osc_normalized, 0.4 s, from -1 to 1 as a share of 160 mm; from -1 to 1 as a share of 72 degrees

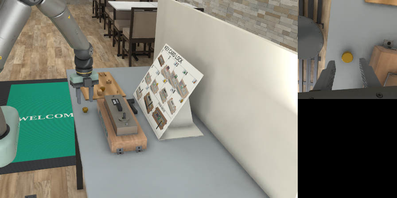R 409 171 60, 0 0 -100, 97 25 0, 42. Base. Camera 284 -1063 656, 29 86 -43, 95 -29 6

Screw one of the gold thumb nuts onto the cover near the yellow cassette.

[0.004, -0.003, -0.163, -0.001, 0.009, 0.007, 0.23, 0.000, 0.000, 0.000]
